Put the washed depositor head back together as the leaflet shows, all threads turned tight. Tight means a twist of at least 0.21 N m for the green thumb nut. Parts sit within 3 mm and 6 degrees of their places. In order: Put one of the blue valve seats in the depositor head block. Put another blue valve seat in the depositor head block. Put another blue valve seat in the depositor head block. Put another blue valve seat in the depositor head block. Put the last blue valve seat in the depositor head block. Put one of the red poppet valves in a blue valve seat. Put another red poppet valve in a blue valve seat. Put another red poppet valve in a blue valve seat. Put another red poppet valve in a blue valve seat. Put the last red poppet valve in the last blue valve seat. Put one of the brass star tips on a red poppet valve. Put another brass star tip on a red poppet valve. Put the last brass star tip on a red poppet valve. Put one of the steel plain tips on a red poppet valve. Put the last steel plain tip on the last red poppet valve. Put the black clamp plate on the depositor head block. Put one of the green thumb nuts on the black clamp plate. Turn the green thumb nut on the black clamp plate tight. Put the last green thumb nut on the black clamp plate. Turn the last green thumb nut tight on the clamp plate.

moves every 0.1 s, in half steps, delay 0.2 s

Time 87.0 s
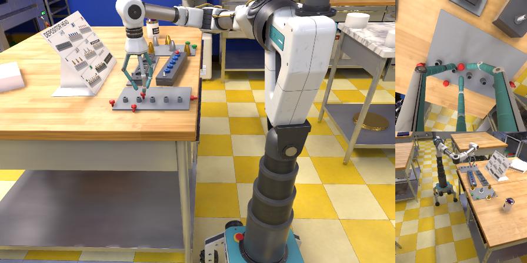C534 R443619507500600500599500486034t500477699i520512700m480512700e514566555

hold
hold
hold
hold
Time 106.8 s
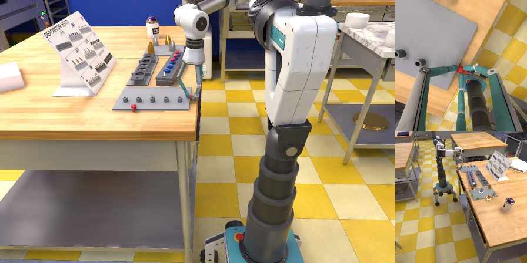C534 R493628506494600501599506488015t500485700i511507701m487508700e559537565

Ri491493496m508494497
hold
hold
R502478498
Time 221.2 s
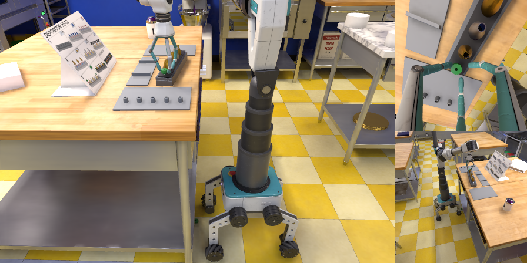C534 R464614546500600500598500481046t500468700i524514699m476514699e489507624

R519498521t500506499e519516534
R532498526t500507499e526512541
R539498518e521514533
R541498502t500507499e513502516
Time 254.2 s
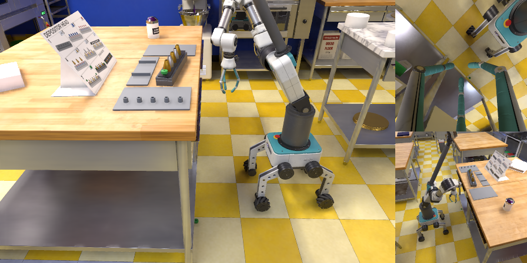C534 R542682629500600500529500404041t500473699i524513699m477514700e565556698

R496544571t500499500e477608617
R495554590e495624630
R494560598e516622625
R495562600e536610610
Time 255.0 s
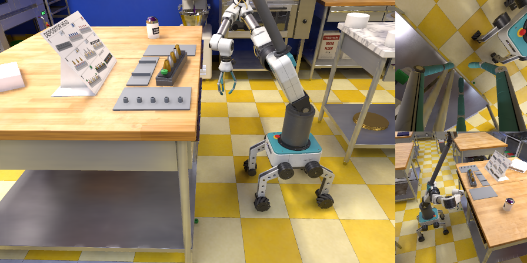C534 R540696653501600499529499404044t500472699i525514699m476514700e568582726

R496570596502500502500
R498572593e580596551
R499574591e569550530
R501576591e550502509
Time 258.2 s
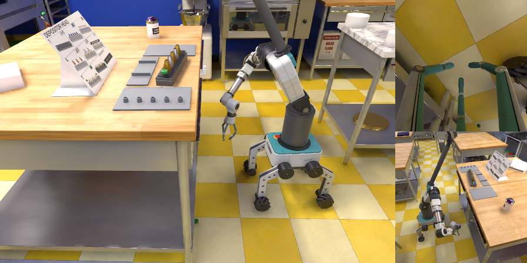C534 R550810685486599500547507412044t500472699i525514699m476514700e600675737

R502498498
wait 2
B501503500
B502509500
B504517500
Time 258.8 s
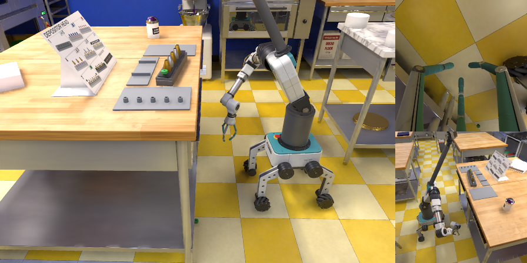C534 R550810684486599500547507412044t500472699i525514699m476514700e600676736

B506524500
B508531499
B509537499
B511543500
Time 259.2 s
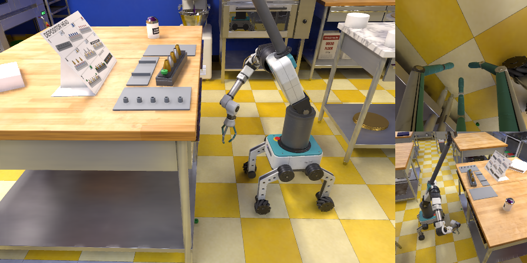C534 R548810677486599500547507412044t500472699i525514699m476514700e599676730

B512548500
B513553500
B514557499
B515562499
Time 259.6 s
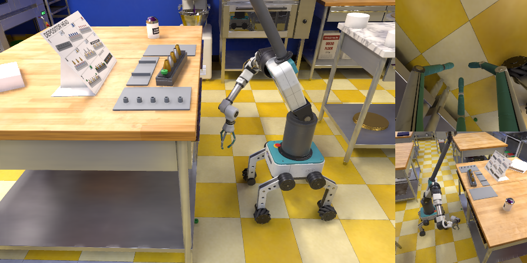C534 R545810658486599500547507412044t500472699i525514699m476514700e595676713

B516565500
B517568500
B518571500
B518573499
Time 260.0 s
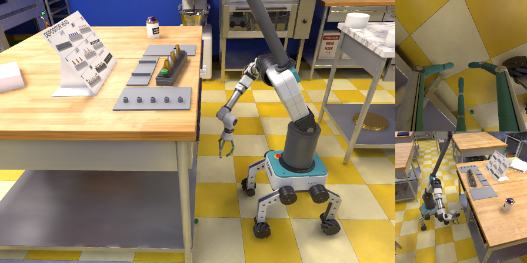C534 R539810632486599500547507412044t500472699i525514699m476514700e590676687

B518573499
B519573499
B519573500
B518572500
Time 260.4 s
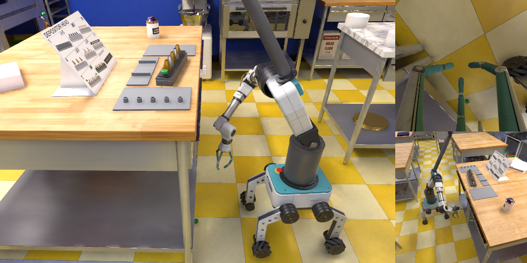C534 R533810601486599501546507412044t500472699i525514699m476514700e584676657

B517570500
B517568499
B516565499
B515561500
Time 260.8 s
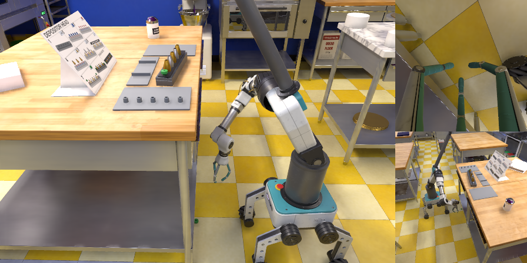C534 R527810571486599501546507412044t500472699i525514699m476514700e578676626

B514557500
B513552500
B512547500
B510541500
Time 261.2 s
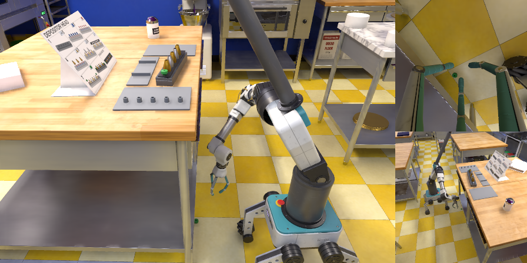C534 R522810546486599501546507412044t500472699i525514699m476514700e572676600

B508535499
B507528500
B506522500
B504515500
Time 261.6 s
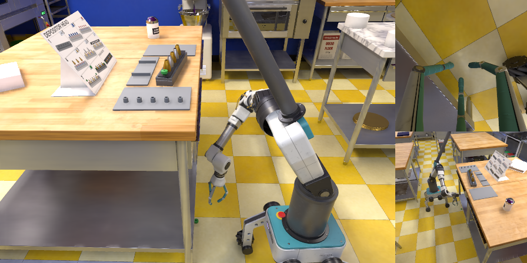C534 R518810530486599501546507412044t500472699i525514699m476514700e569676582

B502508500
hold
hold
hold
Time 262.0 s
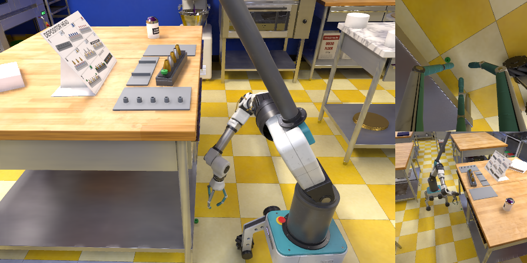C534 R517810524486599501546507412044t500472699i525514699m476514700e567676575

hold
hold
R496520503501500504500t500501500i499499500m501500500
R491546507501500506500
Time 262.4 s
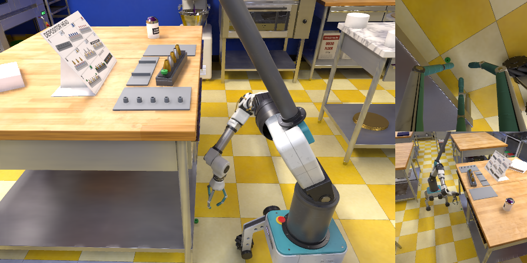C534 R517810524486599500546507412044t500472699i525514699m476514700e567676576

R488572512501500510500
R482584513500500514500
R480588513500500516500
R475590512501498518500e506564457
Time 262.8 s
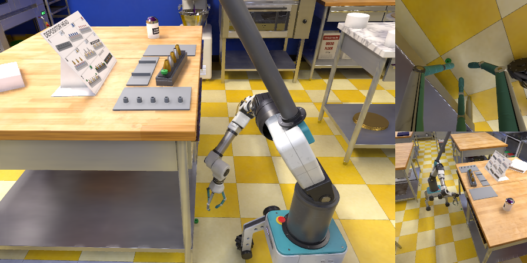C534 R515818525483599501546508412042t500473699i524513699m477514700e568680573

R471590512501498518500
R467590511503498518500
R459586510502500516500
R456582506502500512500
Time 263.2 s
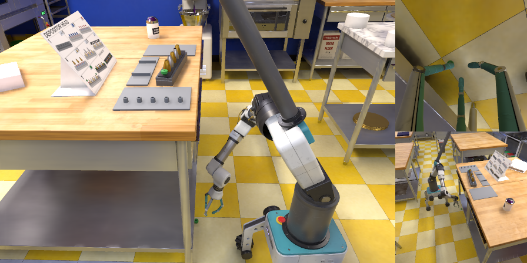C534 R510832528474597500546513412042t500473699i524513699m477514700e570690567

R453568507
R456554504
R470532502
R484514500500500502500
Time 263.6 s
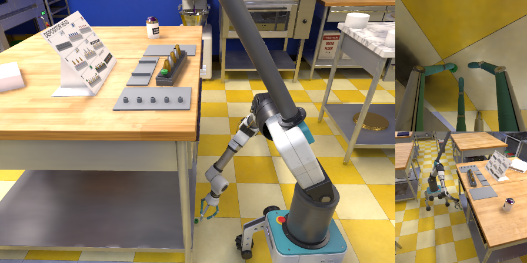C534 R503845529468595501545516412042t500473699i524513699m477514700e567700558

hold
hold
hold
hold
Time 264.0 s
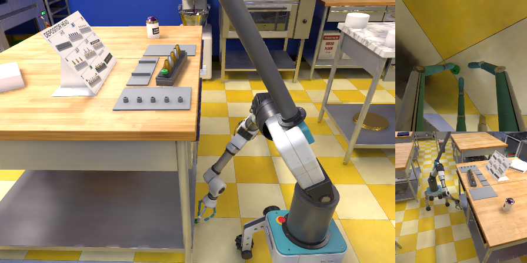C534 R500848530468595501545516412042t500473699i524513699m477514700e564703555

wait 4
R492502499e477502495
R482508499
R472514500
R469516498
R470516500
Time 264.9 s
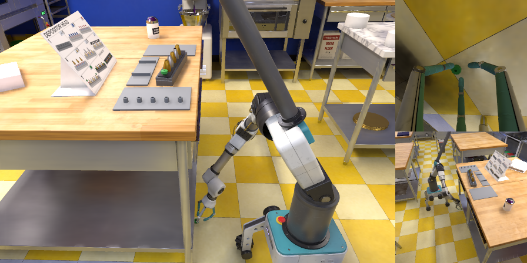C534 R498849530468595501545516412042t500473699i524513699m477514700e562703555

R474516500
R482510499
R490504499
hold
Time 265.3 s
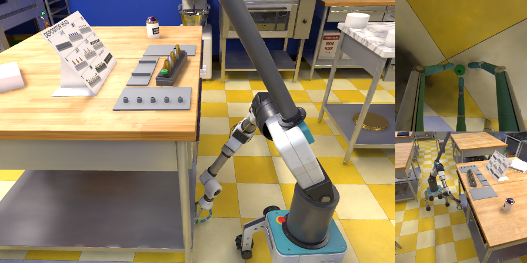C534 R494853530468595501545516412042t500473699i524513699m477514700e557705552

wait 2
Rt500503500i498499500m502498500
Rt500505500i496498500m504497500
Rt500505500i496498500m504497500
Rt500505500i496498500m504498500
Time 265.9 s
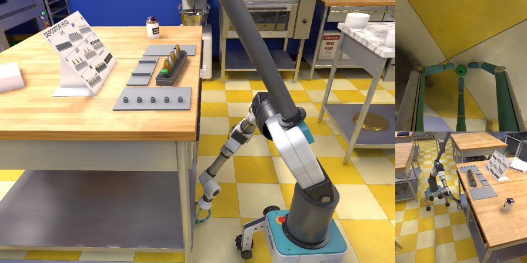C534 R493853530468595501545516412040t500474699i523513699m477514699e556706551

Rt500505500i496498500m504498500
Rt500505500i496498500m504498500
Rt500501500i499500500m501499500
Rt500504498i495497498m506496498
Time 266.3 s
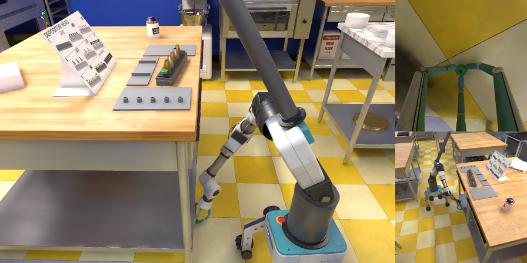C534 R493853530468595501545516412028t500480700i518511699m482510700e556706551

Rt500508497i489493496m511493496
hold
R504496497i491494497
R516490498
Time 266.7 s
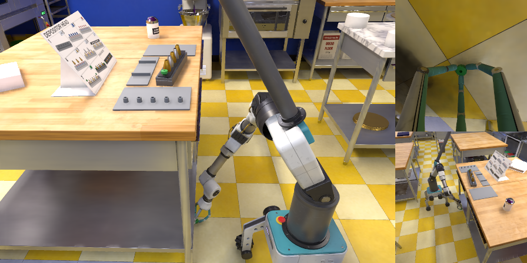C534 R493853530468595501545516412025t500482699i517510699m483510699e556706551

R532484497
R546480499
R555482500
R555484500
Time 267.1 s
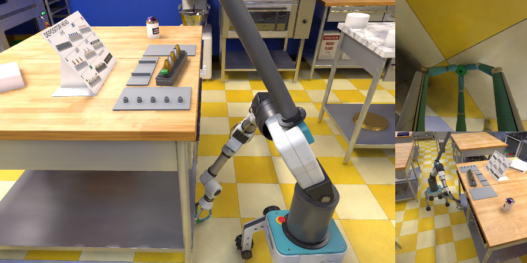C534 R496852530468595501545516412025t500482699i517510699m483510699e557705552

R552488498
R536492499
R520494499
Re494498501
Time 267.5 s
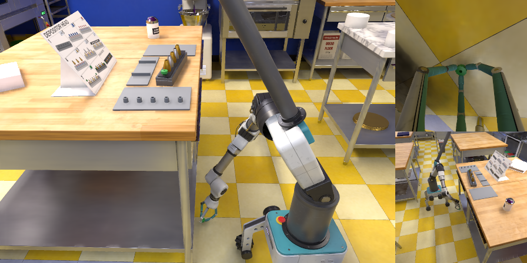C534 R504850529468595501545516412025t500482699i517510699m483510699e565704554

hold
hold
hold
hold
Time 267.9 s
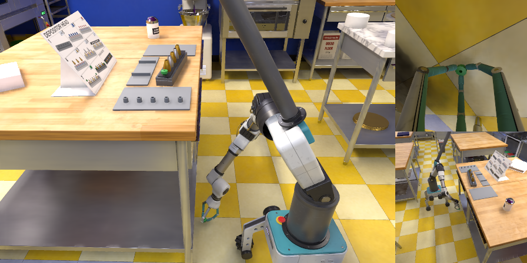C534 R505850529467595501545516412025t500482699i517510699m483510699e567703555

R512500498
R522506499
R526514498e516514485
R520520499t500506499i493495498m507495498e513518480
Rt500502499i498498499m502498499
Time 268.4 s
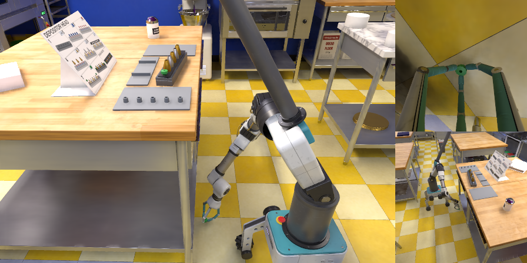C534 R507851529468595501545516412025t500482699i517510699m483510699e568703555

R506508497t500499500i501500500m499500500
Rt500499500i501501500m499501500
Rt500498500i502501500m499501500
Rt500498500i502501500m498501500
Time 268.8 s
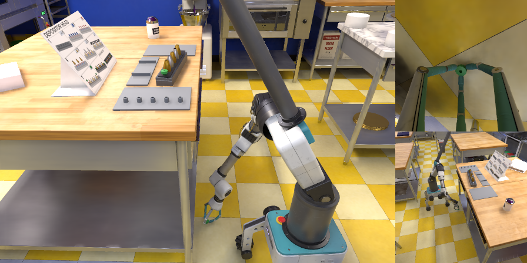C534 R509853529467595501545516412028t500480699i518510699m482510699e570705552

Rt500495500i505503500m495503500
Rt500495500
Rt500496500
Rt500498500
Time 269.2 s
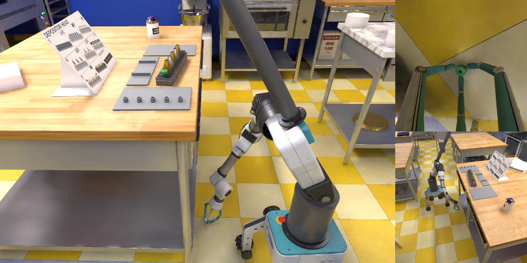C534 R509853529468595501545516412036t500476699i521512699m478513700e570705552

R500496500500500498500i502501501
R498496498500500488500i503501501
R494496499501500478500
R490496501501500467500i503502501
R490496503500500460500
